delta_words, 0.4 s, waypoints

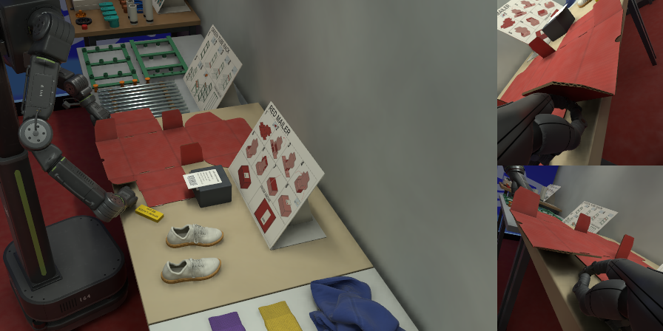R -377 1253 1428, -17 89 41, 46 -30 84, 0, tips 28 66 79, 25 92 102, 5 34 54, -8 32 49, -19 31 46. L -529 1235 1826, 1 100 -1, -90 1 43, 0, tips 28 -66 80, 24 -92 102, 4 -34 54, -8 -32 50, -18 -31 46. Base. Camera 1241, 2 60 80, 100 -4 0

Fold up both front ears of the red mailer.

R left 9 up 25 away 20 tipnear 5 tipright 2t500500500i500500500m500500500r500500500l500500501 L left 1 down 1 away 1 tipaway 0t500501501i500501500m500500500r500500500l501500501 B500500500
